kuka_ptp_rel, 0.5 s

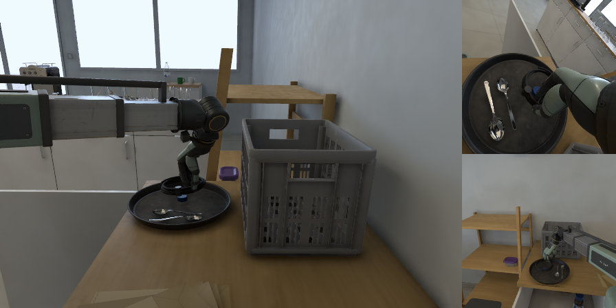R joints 59 86 110 103 28 -91 -100, 419 -460 71, -11 -9 -99, 76 64 -14, 9, tips 16 33 124, 20 57 126, 4 57 126, -13 61 121. Torso joints 639. Camera -403 -562 422, 96 -1 -30, -1 -100 1

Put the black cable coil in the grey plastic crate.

PTP_REL {A1 -0.01, A2 -0.33, A3 0.5, A4 0.5, A5 0.00, A6 0.29, A7 -0.15}
GRIP(0.0)
SET_thumb({thumb_x 0.5, thumb_y 6.6, thumb_z -3.7})
SET_index({index_x -0.1, index_y -4.5, index_z -2.7})
SET_middle({middle_x 0.1, middle_y -2.8, middle_z -1.2})
SET_ring({ring_x 0.4, ring_y -1.3, ring_z -0.3})
SET_torso({t1 40.3})
